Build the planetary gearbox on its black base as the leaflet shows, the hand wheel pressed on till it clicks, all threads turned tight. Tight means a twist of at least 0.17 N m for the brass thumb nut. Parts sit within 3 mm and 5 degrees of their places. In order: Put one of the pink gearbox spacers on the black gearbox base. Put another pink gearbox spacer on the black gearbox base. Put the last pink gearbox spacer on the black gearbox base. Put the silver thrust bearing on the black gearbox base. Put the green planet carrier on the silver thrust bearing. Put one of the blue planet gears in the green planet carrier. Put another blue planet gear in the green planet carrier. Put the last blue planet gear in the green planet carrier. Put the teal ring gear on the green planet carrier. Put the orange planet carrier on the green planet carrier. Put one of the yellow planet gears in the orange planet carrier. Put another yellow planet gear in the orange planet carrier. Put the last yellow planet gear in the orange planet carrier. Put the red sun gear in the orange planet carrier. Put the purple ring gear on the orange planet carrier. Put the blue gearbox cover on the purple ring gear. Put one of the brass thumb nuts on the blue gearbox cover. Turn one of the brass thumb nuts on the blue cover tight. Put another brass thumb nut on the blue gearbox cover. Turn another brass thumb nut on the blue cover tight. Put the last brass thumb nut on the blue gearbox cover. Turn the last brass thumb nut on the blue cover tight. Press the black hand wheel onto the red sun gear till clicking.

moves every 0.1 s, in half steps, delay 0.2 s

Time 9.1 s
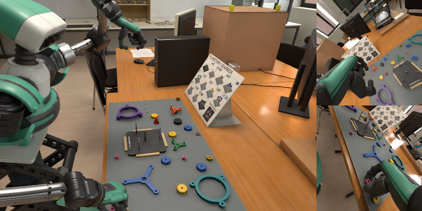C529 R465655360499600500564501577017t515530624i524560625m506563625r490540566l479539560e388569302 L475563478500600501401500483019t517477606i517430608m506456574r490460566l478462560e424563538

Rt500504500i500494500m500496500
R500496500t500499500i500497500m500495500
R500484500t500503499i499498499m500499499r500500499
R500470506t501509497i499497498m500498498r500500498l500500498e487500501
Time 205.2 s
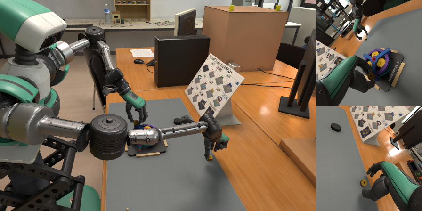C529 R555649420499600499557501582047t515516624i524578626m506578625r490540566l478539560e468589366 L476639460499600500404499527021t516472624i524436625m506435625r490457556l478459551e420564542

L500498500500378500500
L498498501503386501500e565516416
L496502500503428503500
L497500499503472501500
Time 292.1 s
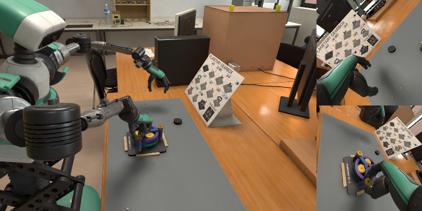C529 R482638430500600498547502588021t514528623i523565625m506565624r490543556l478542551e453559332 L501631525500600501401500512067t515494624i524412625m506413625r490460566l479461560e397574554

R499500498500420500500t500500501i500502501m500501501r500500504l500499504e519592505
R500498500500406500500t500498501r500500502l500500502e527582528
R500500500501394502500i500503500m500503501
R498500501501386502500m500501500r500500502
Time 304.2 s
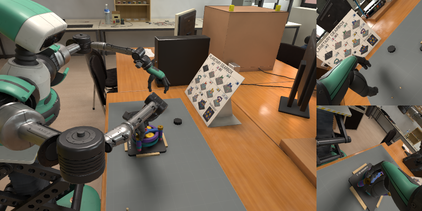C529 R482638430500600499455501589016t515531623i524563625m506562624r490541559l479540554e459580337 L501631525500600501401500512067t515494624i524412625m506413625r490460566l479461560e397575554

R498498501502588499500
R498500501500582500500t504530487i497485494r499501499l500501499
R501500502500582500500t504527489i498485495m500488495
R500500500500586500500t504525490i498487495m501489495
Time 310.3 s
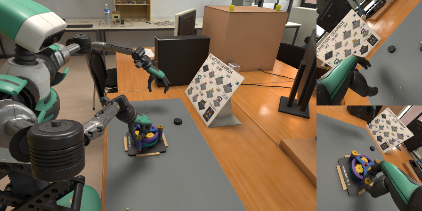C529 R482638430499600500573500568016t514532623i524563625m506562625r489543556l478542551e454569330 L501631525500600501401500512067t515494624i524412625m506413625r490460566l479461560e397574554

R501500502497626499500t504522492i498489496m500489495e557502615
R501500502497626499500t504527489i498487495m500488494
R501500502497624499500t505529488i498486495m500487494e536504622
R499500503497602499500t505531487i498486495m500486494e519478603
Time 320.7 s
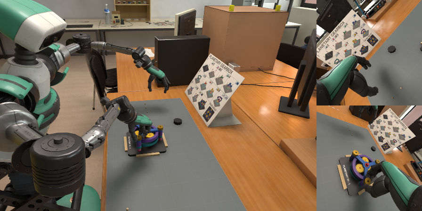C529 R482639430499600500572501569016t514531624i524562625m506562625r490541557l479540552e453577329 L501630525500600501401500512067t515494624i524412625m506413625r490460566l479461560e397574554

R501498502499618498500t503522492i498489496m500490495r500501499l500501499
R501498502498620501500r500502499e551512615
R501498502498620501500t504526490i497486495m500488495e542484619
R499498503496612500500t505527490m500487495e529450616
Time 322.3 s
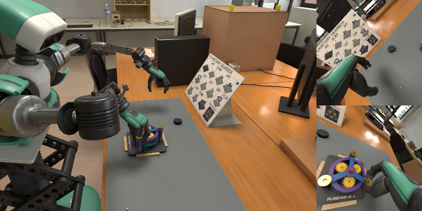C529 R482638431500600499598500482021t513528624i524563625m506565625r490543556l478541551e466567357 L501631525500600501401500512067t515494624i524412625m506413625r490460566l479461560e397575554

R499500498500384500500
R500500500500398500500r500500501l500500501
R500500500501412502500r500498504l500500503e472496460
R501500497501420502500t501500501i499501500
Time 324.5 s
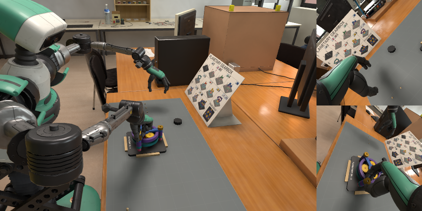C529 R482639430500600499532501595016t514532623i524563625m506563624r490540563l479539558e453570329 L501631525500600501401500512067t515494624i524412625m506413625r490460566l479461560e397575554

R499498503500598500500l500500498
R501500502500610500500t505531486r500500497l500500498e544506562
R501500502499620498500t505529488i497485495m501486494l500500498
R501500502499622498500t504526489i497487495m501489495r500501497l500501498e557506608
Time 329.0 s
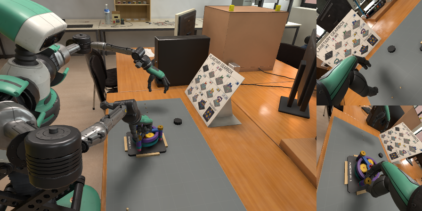C529 R481639430499600499549502587015t511533623i524562624m506564625r490540563l479539557e453571328 L501631525500600501401500512067t515494624i524412625m506413625r490460566l479461560e397575554

R501498502501592497500t509530487i497486495m499485493r500500497l501501498
R503498501500592500500t509528488i497487496m499486494l500501498
R503498501500594500500t510526490i496489496m500487495r500501497l500501498e543500577
R503498501499594498500t511524491m500488495l500500498
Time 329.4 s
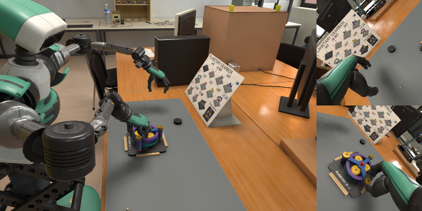C529 R482639430500600500591500541014t511533623i525561624m505563624r491540560l479540554e457573335 L501631525500600501401500512067t515494624i524412625m506413625r490460566l479461560e397575554

R503498501499594498500t511521492i497490497m500490496l500501498
R501500502498592501500t513519493i498492497m500493497r499501499e531508589
R500498504499592503500t514517495m500497499e523480590
R500498506498576501500t514516495m500499499r499501499e513464577
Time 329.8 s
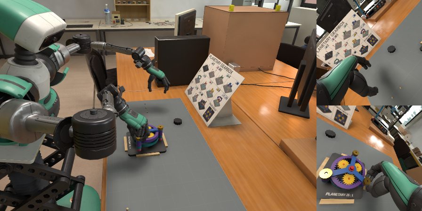C529 R482638430501600500597499475013t509533623i524563625m505559623r491541557l479541552e465575351 L501631525500600501401500512067t515494624i524412625m506413625r490460566l479461560e397574554

R502498504500542500500t514517495i498491497m500497499r500501499
R502498504500514500500t515519494i498489497m500496499r500502499
Rt515522492i498487496m500494498
R504500505t515521492
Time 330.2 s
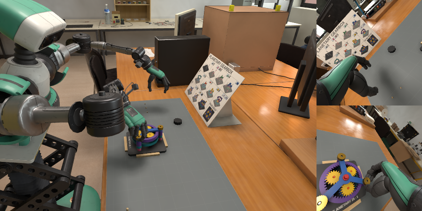C529 R481638430501600499578499438013t510533623i523564625m506559623r490542556l478542551e468570364 L501630525500600501401500512067t515494624i524412625m506413625r490460566l479461560e397574554

R504500505501498502500t509511497i499492498m500498499
R504500505501492502500t501501500i500499500m500501500r500499500e498484501
R504500505501470502500t500499500i500501500m500502500e493466490
R504500505501436502500t501499500i500502500m500502500e487462458
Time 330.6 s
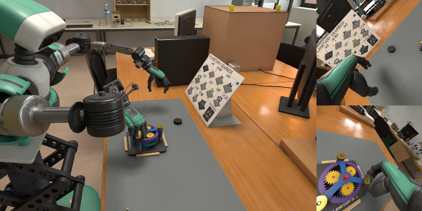C529 R481638430501600499579499438013t510533623i524564625m506559624r490543556l478542551e468571365 L501631525500600501401500512067t515494624i524412625m506413625r490460566l479461560e397574554

R503500503501408502500t502498500i500502500m500502500
R501500502501398502500t502499500i500503500m500502500
R500500500501396502500t502499500i500501500m500502500
R499500498500396500500i500499500
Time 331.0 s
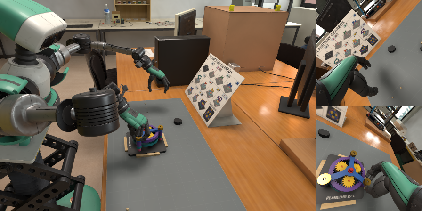C529 R482638430500600499599500483020t509529624i524566625m505562624r490542556l478542551e466564356 L501631525500600501401500512067t515494624i524412625m506413625r490460566l479461560e397574554

R499500498500398500500t500501499e455502413
R499498498501400502500
R496498500502404504500
R493500503503414503500i501496499e478490474
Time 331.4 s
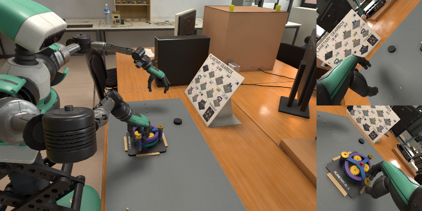C529 R483639430500600498584501554023t510528623i523569626m506564624r490542556l478542551e458565337 L501631525500600501401500512067t515494624i524412625m506413625r490460566l479461560e397574554

R488500507503422503500i501494498e491494489
R486500508503440501500e498502496
R483504507502468504500i503494499e503506501 Le500498500
hold
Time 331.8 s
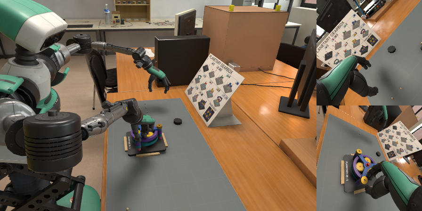C529 R484638429501600499540500591022t510529623i520568625m506564624r490542556l478542551e453563330 L501631525500600501401500512067t515494624i524412625m506413625r490460566l479461560e397574554

hold
Ri503498500
Ri504498500
hold
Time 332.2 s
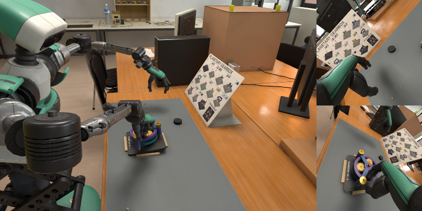C529 R484638430502600500533499594020t510529623i521565625m506564624r490542556l478542551e453564330 L501631525500600501401500512067t515494624i524412625m506413625r490460566l479461560e397574554

Ri504498500
R482506503i505499500
R484508504
R489510505
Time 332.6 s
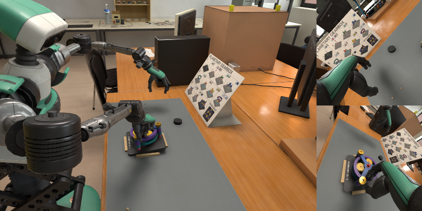C529 R484638430501600500534499594020t510529623i522564625m506564624r490542556l478542551e453564330 L501631525500600501401500512067t515494624i524412625m506413625r490460566l479461560e397574554

R491510504i504501500
R493510503
R495510504i503503501
R495510504i503504501
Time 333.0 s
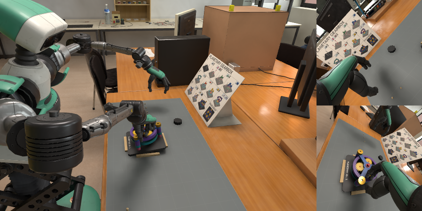C529 R485638430501600500533499594019t510529623i524562624m506564624r490542556l478542551e453564331 L501631525500600501401500512067t515494624i524412625m506413625r490460566l479461560e397574554

R495508504
R495506504i503505502
R495504504i502506502
R495502504
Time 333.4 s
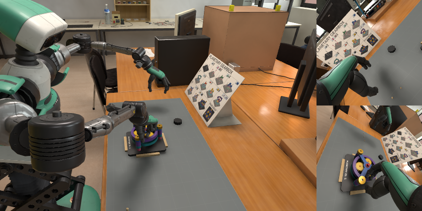C529 R487639430501600500533500594019t510529623i525563624m506564624r490542556l478542551e454565331 L501631525500600501401500512067t515494624i524412625m506413625r490460566l479461560e397574554

Ri502506501
Ri501507501
hold
hold
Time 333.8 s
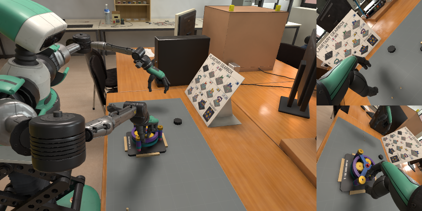C529 R487639430500600500533500595019t510529623i525564625m506564624r490542556l478542551e454565332 L501631525500600501401500512067t515494624i524412625m506413625r490460566l479461560e397574554

R496496502501502502500t501493501i501512501m500506500r500499504l500500502
R499490498501504502500t503493501i501513501m501507501l500499503
Rt503494501i500512500m501506501r500497504l501497504
R498496501t503497501i499505500m500503501r500499505l501498505
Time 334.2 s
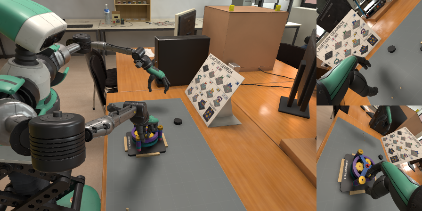C529 R487639430500600500533500594028t511526623i525572626m506567624r490542558l478541552e454565332 L501631525500600501401500512067t515494624i524412625m506413625r490460566l479461560e397574554

R494498500501510502500i499496500l500500503
R489496500501518502500i499493500m500501500r500501503l500500503
R480498500498526501500r500500502
R475500502498530501500r500500502e498488501
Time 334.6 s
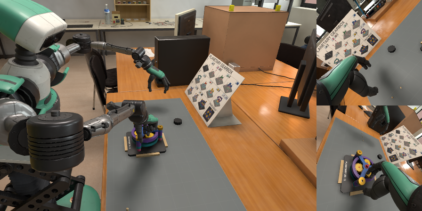C529 R487638430499600500538500593037t514521624i524577626m506571625r490540564l478540557e454565331 L501631525500600501401500512067t515494624i524412625m506413625r490460566l479461560e397574554

R477500503500528500500l500500501e500490504
R486502502500520500500
R492502501500510500500
R496502502500504500500
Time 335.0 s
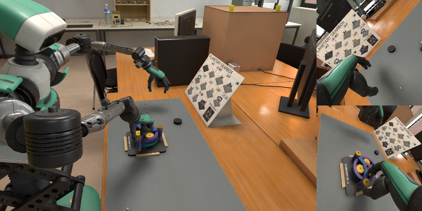C529 R482638431500600500555500583036t514521625i524573626m506572625r490540566l478539559e453563331 L501631525500600501401500512067t515494624i524412625m506413625r490460566l479461560e397574554

hold
hold
R499498498
hold
Rt501503500i500496500m500498500
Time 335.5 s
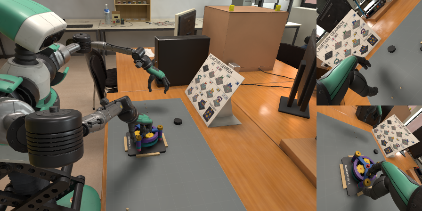C529 R482638431500600500558500582036t514521625i524573626m506572625r490540566l478539559e453563332 L501631525500600501401500512067t515494624i524412625m506413625r490460566l479461560e397574554

R499500498t501509500i500491500m500492500
R498500496t500504500i500496500m500497500
Rt501514497i499494498m500494498r500500499l501500499
Rt500502500i500497500m500498500r500500501l501500500
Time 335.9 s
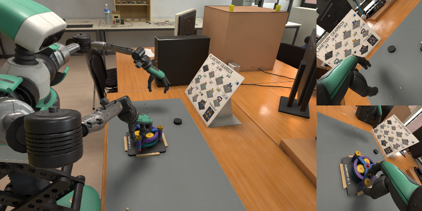C529 R482638431500600500558500582029t515525625i524569626m506569625r490540566l478539559e453563331 L501631525500600501401500512067t515494624i524412625m506413625r490460566l479461560e397574554

Rt500498500i500496500m500496501r500500501
Rt500503499i500499500m500500501
Rt502523492i498491496m500491496r500500498l500500499
R499500498500504500500t504534485i498485494m499486492r500500497l500500497
R500498500500520500500t503527490i498488496m499489495r500500497
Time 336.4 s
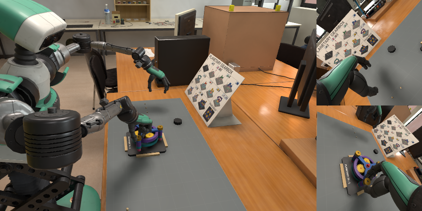C529 R482638430500600500558500582020t515529624i524564625m506564625r490540566l479539559e453563331 L501631525500600501401500512067t515494624i524412625m506413625r490460566l479461560e397574554

R501498502500538500500t504530487i498485495m499487494r500500497l501500497
R501498502500548500500t506534484i497483494m500485493r500500497
R503498501500548500500t508538480i497481492m500483491r500500497l501501498e516498523
R503498501499532498500t511541477i496479491m499481490r500500497l500500498
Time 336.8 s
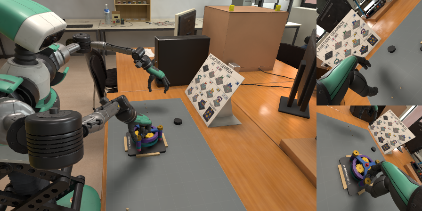C529 R481638430499600500568501573016t513532623i524563625m505563624r490540563l479539556e454564332 L501631525500600501401500512067t515494624i524412625m506413625r490460566l479461560e397574554

Ri496481491l500500498
R501498502500502500500t514539479i496482492m500482491r500501497l500500498
R503498501t515537480m502484492l500501498
Rt515536481i498482493m502485493
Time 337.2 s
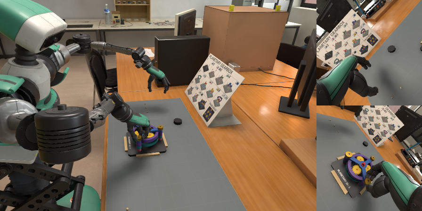C529 R481638430500600500583500556013t508534622i523562624m503562623r490540559l479539553e456563335 L501631525500600501401500512067t515494624i524412625m506413625r490460566l479461560e397574554

Rt514535482i498483493m501486493r499501499l500501499
R501498502500502500500t514533484m501487494r499501499l500501499
R501498502500514500500t514532485i496484494
R501498502500528500500t513531485i496485494m499488494r500501499
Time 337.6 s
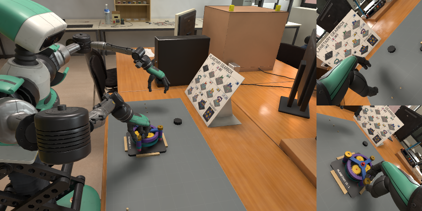C529 R482638430500600500583500555014t510533623i524562624m506562624r490541557l479541551e456564335 L501631525500600501401500512067t515494624i524412625m506413625r490460566l479461560e397574554

R503498501500536500500t513531486m499488495l500501500
R503498501500536500500t511530486r500501499e516492532
R503498501500536500500t511532485m500487494
R503498501500536500500
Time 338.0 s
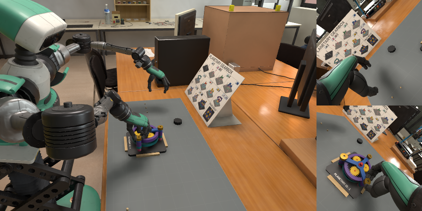C529 R482638430500600500592500538015t514532623i523563624m505562624r490542556l478542551e458564338 L501631525500600501401500512067t515494624i524412625m506413625r490460566l479461560e397574554

R502500499500524500500t510533484i498484494
hold
hold
R504498498498510501500t511539479i497481492m500483492
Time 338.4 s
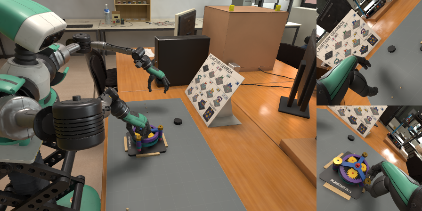C529 R482638430500600501598500520015t514532623i523562624m505563624r490543556l478542551e461563343 L501631525500600501401500512067t515494624i524412625m506413625r490460566l479461560e397574554

R504498498498518501500t512547469i496475488m500478488
R502498499500522500500t512548467i496474488m500477487
R504498498500524500500t513551465i494472486m500474486
R503500501500524500500t513549467i492473487
